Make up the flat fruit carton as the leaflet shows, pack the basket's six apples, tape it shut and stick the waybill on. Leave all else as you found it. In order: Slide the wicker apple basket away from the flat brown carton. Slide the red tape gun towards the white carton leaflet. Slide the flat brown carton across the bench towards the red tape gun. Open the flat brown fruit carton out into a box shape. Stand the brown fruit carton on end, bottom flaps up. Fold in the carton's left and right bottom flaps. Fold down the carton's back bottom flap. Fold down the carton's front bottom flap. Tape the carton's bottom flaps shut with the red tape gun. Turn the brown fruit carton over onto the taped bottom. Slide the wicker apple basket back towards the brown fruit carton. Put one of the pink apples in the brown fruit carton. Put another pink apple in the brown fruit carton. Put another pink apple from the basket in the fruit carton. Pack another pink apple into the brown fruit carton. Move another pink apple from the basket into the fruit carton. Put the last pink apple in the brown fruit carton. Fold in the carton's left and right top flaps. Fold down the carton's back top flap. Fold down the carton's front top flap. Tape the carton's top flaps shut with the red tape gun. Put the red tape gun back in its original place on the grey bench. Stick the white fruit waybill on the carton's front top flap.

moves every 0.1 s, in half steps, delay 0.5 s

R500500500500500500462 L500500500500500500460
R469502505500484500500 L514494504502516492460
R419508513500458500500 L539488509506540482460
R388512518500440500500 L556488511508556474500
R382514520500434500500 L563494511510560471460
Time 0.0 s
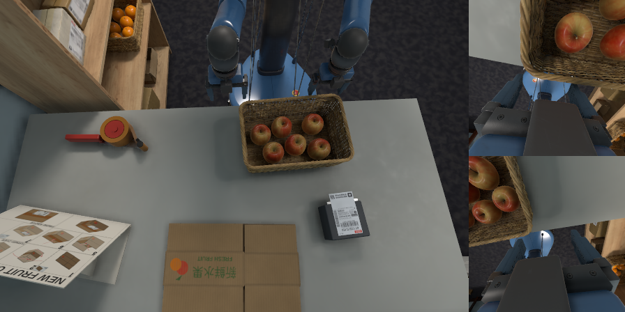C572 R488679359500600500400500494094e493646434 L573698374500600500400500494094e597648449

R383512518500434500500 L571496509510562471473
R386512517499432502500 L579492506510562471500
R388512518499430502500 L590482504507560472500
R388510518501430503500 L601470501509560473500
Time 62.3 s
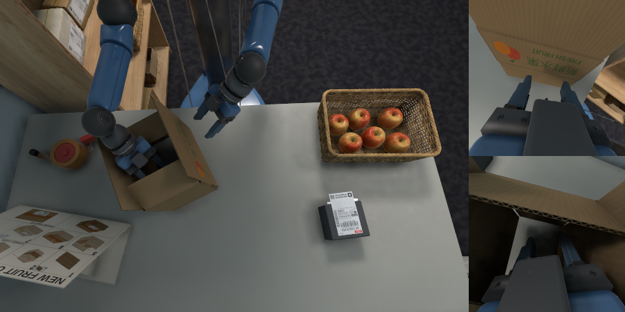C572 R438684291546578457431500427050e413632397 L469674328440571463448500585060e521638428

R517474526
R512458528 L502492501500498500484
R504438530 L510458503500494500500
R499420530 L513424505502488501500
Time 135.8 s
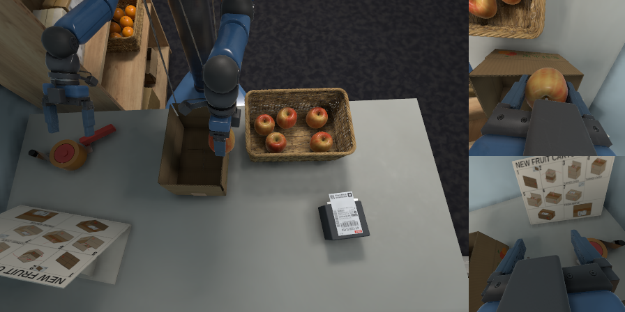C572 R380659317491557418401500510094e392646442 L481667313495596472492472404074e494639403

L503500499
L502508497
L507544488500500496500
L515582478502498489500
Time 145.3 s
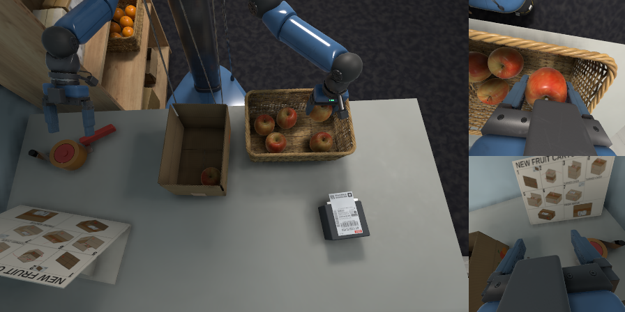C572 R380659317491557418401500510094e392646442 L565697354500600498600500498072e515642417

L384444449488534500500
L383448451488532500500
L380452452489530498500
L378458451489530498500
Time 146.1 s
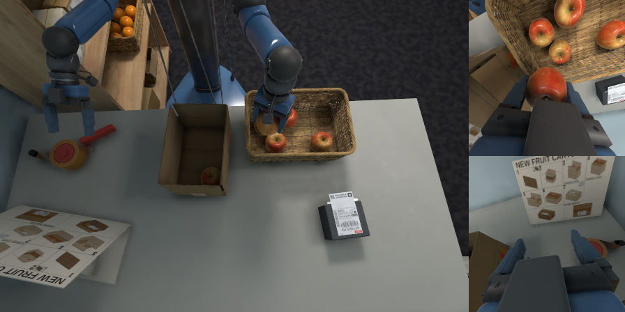C572 R380659317491557418401500510094e392646442 L512673329495598482585495448072e502643412

L375514453492518498500
L388526458492516498500
L432518474
L477504491
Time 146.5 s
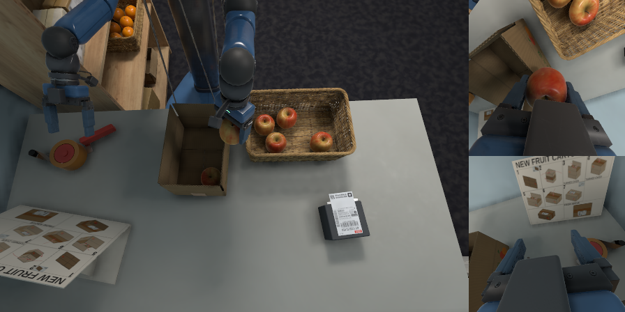C572 R380659317491557418401500510094e392646442 L489667320493597477574490434072e497641407

hold
hold
L502498501499502502500
L498506499
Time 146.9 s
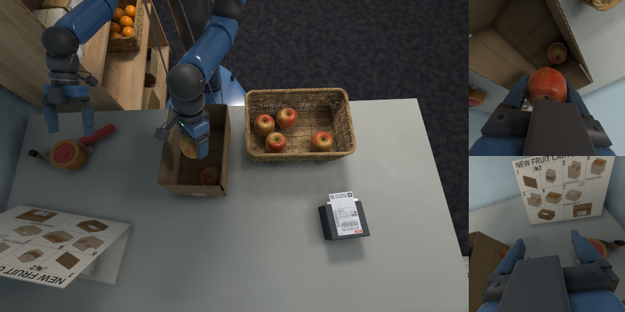C572 R380659317491557419401500510094e392646442 L462670310492596473564484425072e488637399

L493544492500500507500
L487584483499502513500
L483600474499504518500
L479598465500504521500
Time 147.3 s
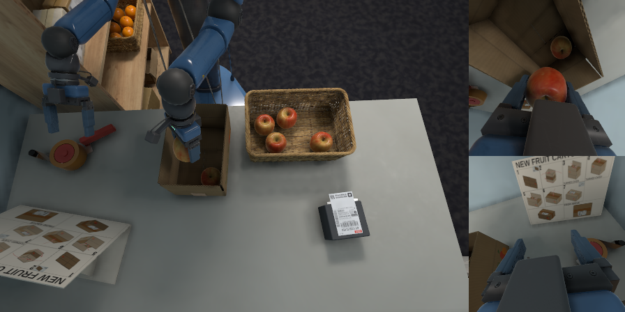C572 R380659317491557418401500510094e392646442 L459671309491596472564484424072e487637398

L475594460499504518500
L475592460498504515500
L484586475
L496578491
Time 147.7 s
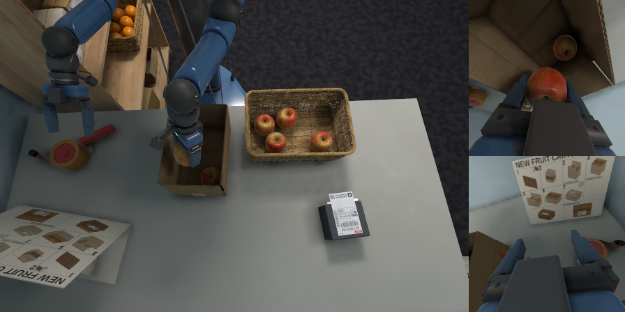C572 R380659317491557418401500510094e392646442 L457680307486595473563487423072e488637399

L500564500
L500546500500500500509
L500524500
hold
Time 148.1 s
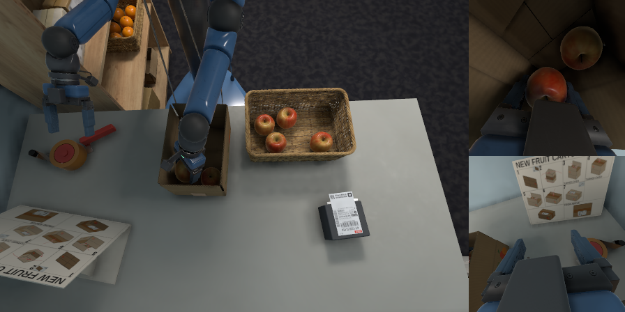C572 R380659317491557419401500510094e392646442 L452705298472592474562496421072e487631388

L507514508501500498500
hold
hold
hold
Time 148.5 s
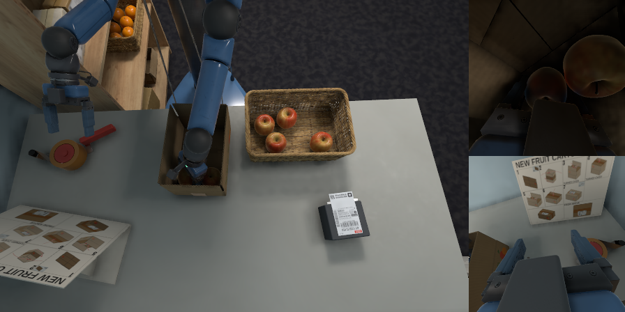C572 R380659317491557418401500510094e392646442 L451716297471592473562496421072e485627382

hold
hold
hold
hold
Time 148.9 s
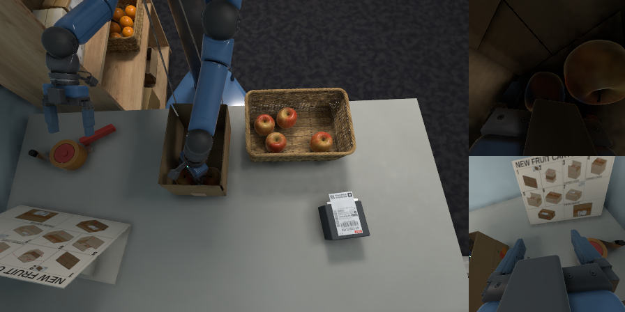C572 R380659317491557419401500510094e392646442 L452718298471592473562496421081e486627382

L500500500
hold
hold
L499500502
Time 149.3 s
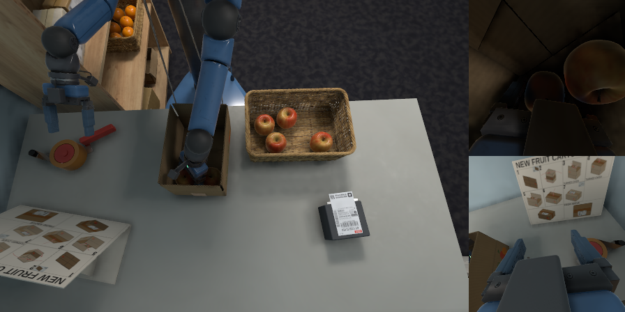C572 R380659317491557418401500510094e392646442 L452718298472592473562496421081e485627382

hold
L500500500
hold
hold
L500464500
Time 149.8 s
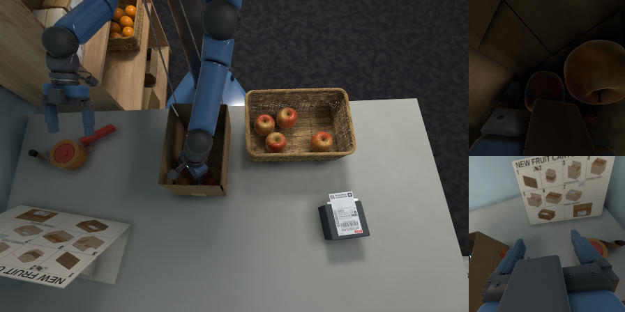C572 R380659317491557418401500510094e392646442 L452718298471592473562496421081e485627382

L499426502
L508408514499500497500
L517402526501498494500
L524396535501496487504
L527388541500496479500
L546394540501494482500
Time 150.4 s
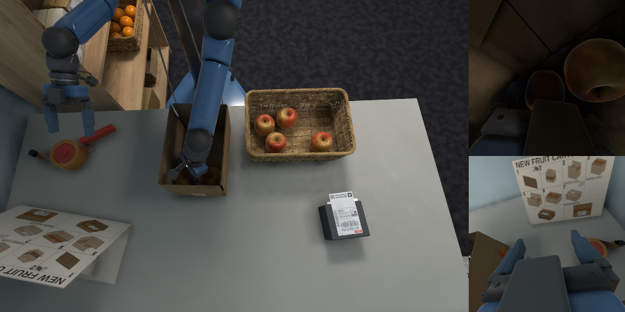C572 R380659317491557419401500510094e392646442 L451715297471592473562496421081e486628384

L581414533503492490500
L610438526505490499500
L624456525506486501500
L627474527509480501500
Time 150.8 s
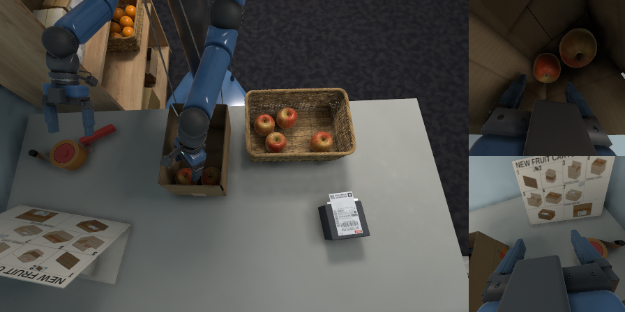C572 R380659317491557418401500510094e392646442 L456690303479594472563491423081e488637398

L630492535513472501500
L626514538513466501500
L618542540515462502500
L610564542515462502500
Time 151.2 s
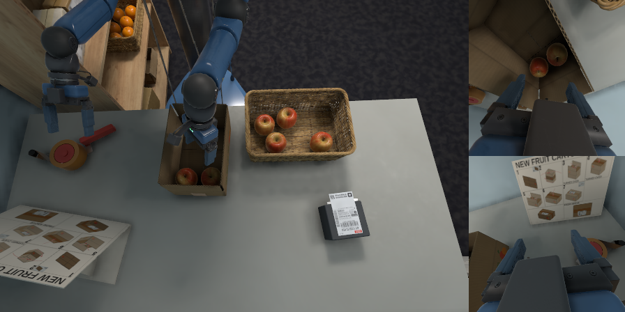C572 R380659317492557418401500510094e392646442 L471674310486595473566489426085e493639402

L605576542513466501500
L597586540512472500500
L588594532509478501500
L567580525506486501500
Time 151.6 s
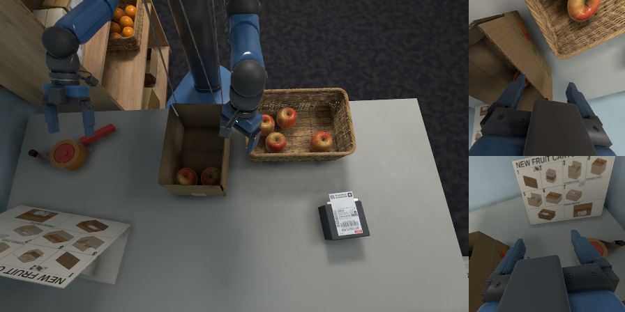C572 R380659317491557418401500510094e392646442 L502673318490597478582496443085e502641407

L530538512503494499500
L507508504
hold
hold
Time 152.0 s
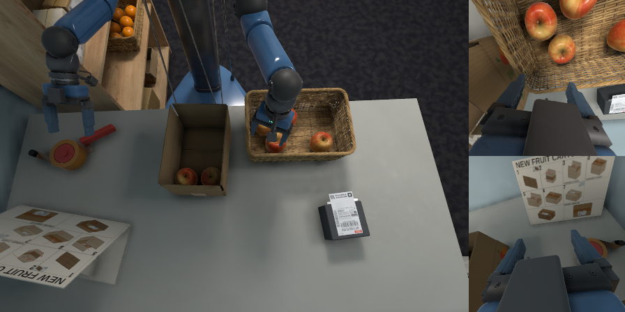C572 R380659317491557418401500510094e392646442 L522688326492599485593502462085e506642411

L501528503502498504500
L503556506505494507500
L502564504504496505500
L497560501502500501497
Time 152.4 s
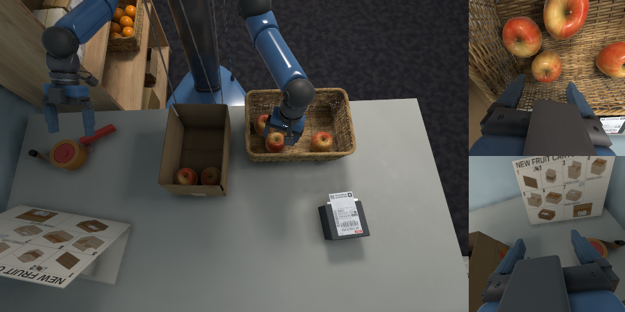C572 R380659317491557418401500510094e392646442 L530699329493599488595503469085e508642412

L495550501500500500500
L495538501
L497522501500500500497
hold
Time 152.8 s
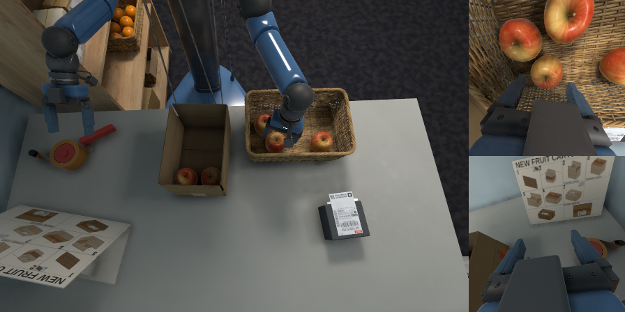C572 R380659317491557418401500510094e392646442 L531705330490599490595506471085e508642411

L502500501500500500497
hold
L500500500500500500497
hold
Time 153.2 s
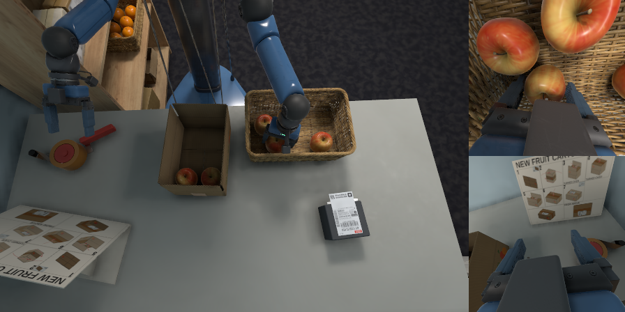C572 R380659317491557418401500510094e392646442 L530716330490599490595507471082e509641409

L500500500500500500497
hold
hold
L500500500500500500497
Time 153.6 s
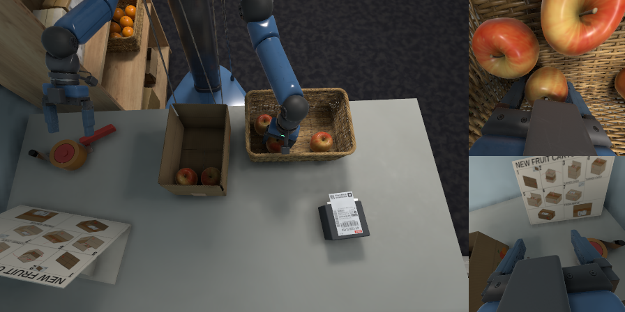C572 R380659317491557418401500510094e392646442 L530717330489599491595507471076e509641409

hold
hold
hold
hold
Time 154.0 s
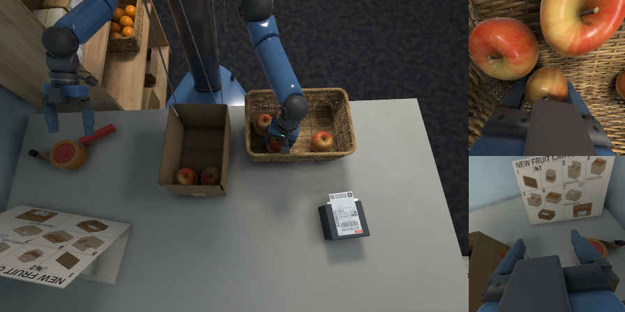C572 R380659317491557418401500510094e392646442 L530717330489599491595507471074e509641409

L500458500
L498414499498502499500
L489388498496510495500
L475382499494522494500
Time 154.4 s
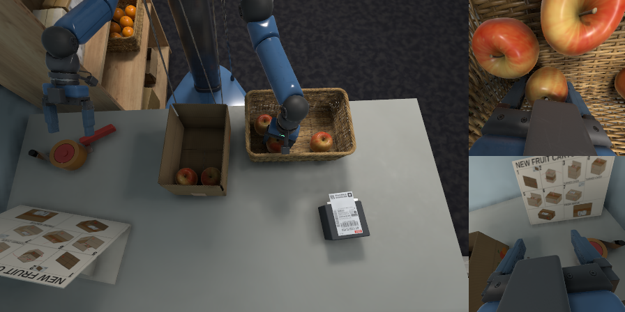C572 R380659317491557418401500510094e392646442 L530717330489599491595507471074e509641409

L445390496489540491500
L418402490485554487500
L404414486485558487500
L396420484486560488500
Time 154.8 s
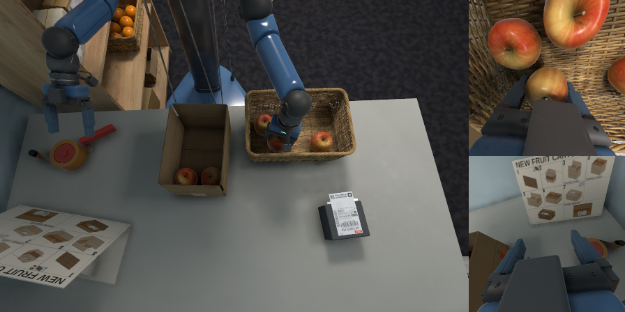C572 R380659317491557419401500510094e392646442 L530705330490599490595506469074e508642412

L391430481486560488500
L386440478489562487500
L380456480490564485500
L375476481490566485500
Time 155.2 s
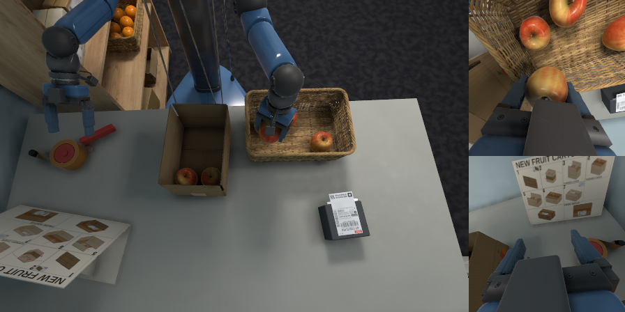C572 R380659317491557418401500510094e392646442 L519684329494599484584496445074e504643414

L378506483490566485500
L393530489492560486500
L436524495495538493500
L480506498
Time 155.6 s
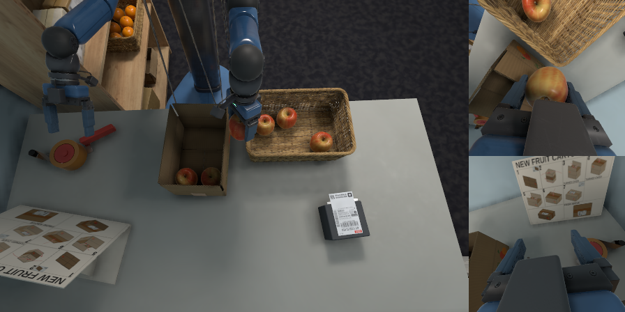C572 R380659317491557418401500510094e392646442 L495669325495597477550482415074e499643412

hold
L503500499499500502500
hold
L499498502
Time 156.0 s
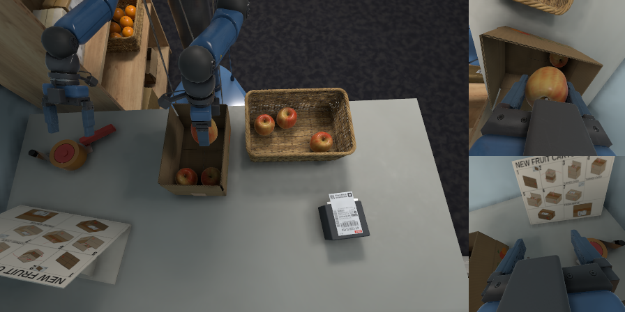C572 R380659317491557419401500510094e392646442 L467671321494596473498473404074e491642409

L501504503501500498500
L507544511511500493500
L515586522524498486500
L523600536532496484500
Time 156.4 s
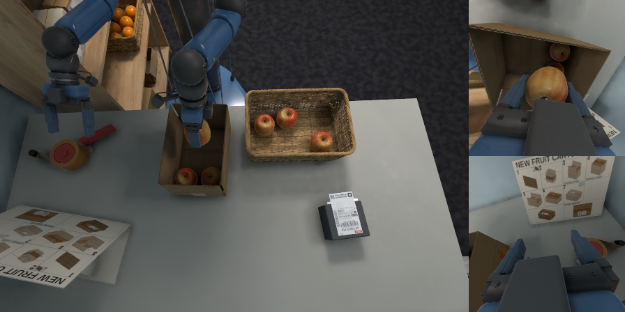C572 R380659317491557418401500510094e392646442 L466671321494596472495472404074e491642409

L527596545533496482500
L527594550531498483500
L524590546524498486500
L515586527513498494500
